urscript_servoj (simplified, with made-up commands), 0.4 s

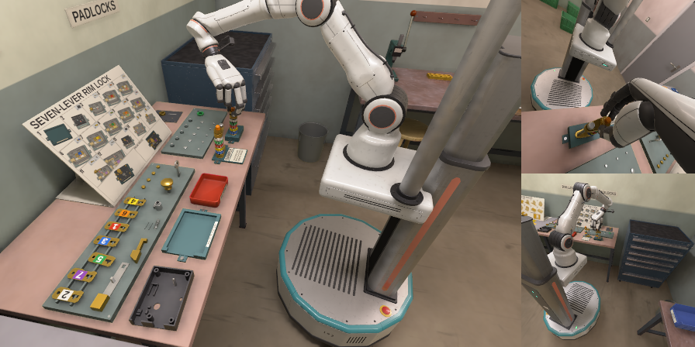R joints 5 39 72 -33 132 154, 576 -7 946, -2 2 -100, -88 47 3, 20, tips 22 46 176, 34 87 178, 9 88 178, -14 58 86, -30 58 77. Torso joints 476. Base. Camera 148 850 1443, 26 -72 -65, -93 -36 3
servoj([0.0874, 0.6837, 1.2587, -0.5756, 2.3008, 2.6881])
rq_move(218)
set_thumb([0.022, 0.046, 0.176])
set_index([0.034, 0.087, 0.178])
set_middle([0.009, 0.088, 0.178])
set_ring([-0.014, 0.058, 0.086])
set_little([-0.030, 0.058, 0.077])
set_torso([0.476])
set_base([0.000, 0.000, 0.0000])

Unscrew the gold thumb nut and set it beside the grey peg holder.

servoj([-0.0862, 0.6712, 1.2785, -1.0121, 2.3564, 2.0590])
rq_move(247)
set_thumb([0.021, 0.056, 0.173])
set_index([0.032, 0.082, 0.177])
set_middle([0.009, 0.083, 0.176])
set_ring([-0.015, 0.059, 0.080])
set_little([-0.030, 0.059, 0.072])
set_base([0.000, 0.000, -0.0001])
